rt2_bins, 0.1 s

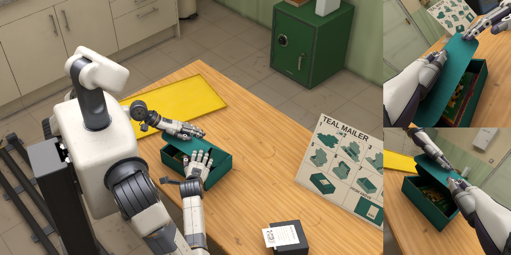R 349 89 139, 7 41 -91, 62 69 37, 30, tips 56 104 74, 27 143 97, 5 154 101, -18 145 97, -40 123 85. L 376 264 140, 12 -28 -95, -92 33 -21, 30, tips 55 -104 74, 27 -145 95, 4 -153 102, -18 -145 97, -39 -123 85. Base. Camera -82 -1027 1500, 27 68 -68, 90 -42 -6

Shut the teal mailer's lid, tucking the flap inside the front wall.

0 127 133 126 125 122 129 177 128 128 128 128 128 128 127 129 128 128 128 128 128 128 128 128 128 128 128 128 128 176 128 128 128 128 128 128 128 128 128 128 128 128 128 128 128 128 128 128
